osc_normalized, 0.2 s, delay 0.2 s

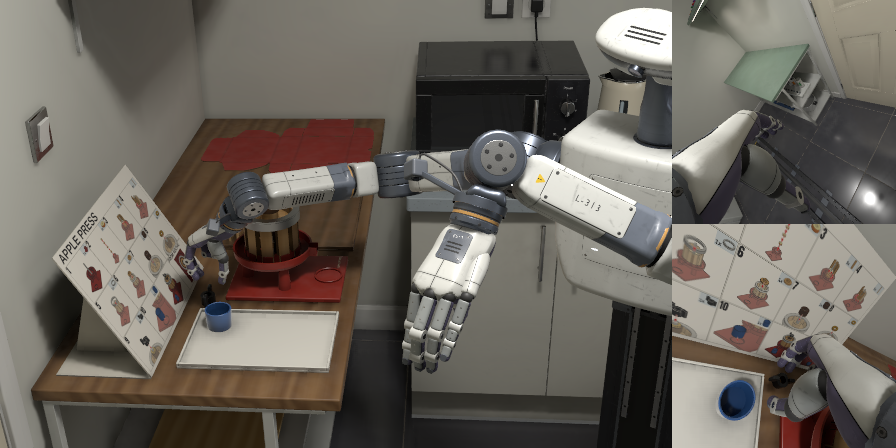R 291 -810 101, 1 1 -100, 17 -99 -1, 43, tips 15 18 125, 24 76 125, 6 76 125, -10 40 66, -21 39 59. L 621 -71 417, 0 0 -100, -100 0 0, 96, tips 15 12 123, 21 -106 124, 4 -106 125, -13 -107 122, -28 -104 102. Base. Camera 1439 403 1059, -71 -54 -46, -59 81 -4

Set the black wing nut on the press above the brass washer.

[-0.052, -0.074, -0.077, -0.002, 0.001, -0.063, 0.08, 0.000, 0.000, 0.000, 0.000, 0.000, 0.000, 0.000, 0.000, 0.000, 0.000, 0.000, 0.000, 0.000, 0.000, 0.000, 0.000, 0.000, 0.000, 0.000, 0.000, 0.000, -1.00, 0.000, 0.000, 0.000, 0.000, 0.000, 0.000, 0.000, 0.000, 0.000, 0.000, 0.000, 0.000, 0.000, 0.000, 0.000, 0.000, 0.000, 0.000]
